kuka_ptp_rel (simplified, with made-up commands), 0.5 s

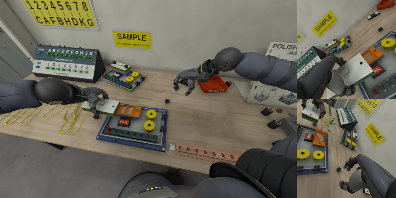R joints 124 81 -117 127 88 -57 17, 450 -281 973, 0 0 -100, 87 50 0, 39, tips 15 20 125, 23 74 126, 7 74 125, -10 40 66, -22 39 59. L joints 116 48 -117 126 66 -51 62, 481 116 940, 0 0 -100, -89 46 -1, 65, tips 16 -6 125, 24 -86 126, 7 -86 125, -10 -42 56, -22 -42 51. Torso joints 622. Base. Head -15 48. Camera 126 -20 1332, 65 -17 -74, -26 -97 0

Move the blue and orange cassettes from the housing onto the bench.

R: PTP_REL {A1 0.00, A2 -0.06, A3 0.01, A4 -0.10, A5 0.07, A6 0.01, A7 -0.05}
R: GRIP(39.7)
L: PTP_REL {A1 8.05, A2 23.72, A3 -2.98, A4 2.16, A5 14.55, A6 -1.68, A7 -30.19}
L: GRIP(50.1)
